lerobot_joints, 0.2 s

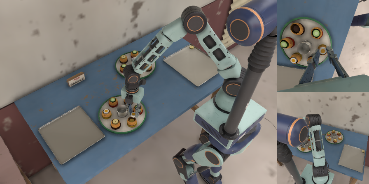R joints -29 35 26 108 -22 43 130, 337 355 92, 0 -1 -100, -89 -45 1, 29. Torso joints 379. Base. Camera -358 866 1217, 52 -41 -75, -63 -78 -1
{"j1.pos": -29.0, "j2.pos": 34.9, "j3.pos": 25.7, "j4.pos": 107.9, "j5.pos": -21.9, "j6.pos": 42.7, "j7.pos": 130.3, "grip.pos": 21, "t1.pos": 378.8, "forward.pos": 0.0, "left.pos": 0.0, "turn_left.pos": 0.0}

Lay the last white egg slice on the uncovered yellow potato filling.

{"j1.pos": -30.9, "j2.pos": 36.5, "j3.pos": 25.2, "j4.pos": 106.5, "j5.pos": -22.2, "j6.pos": 42.1, "j7.pos": 131.6, "grip.pos": 21, "t1.pos": 378.9, "forward.pos": 0.0, "left.pos": 0.1, "turn_left.pos": 0.0}
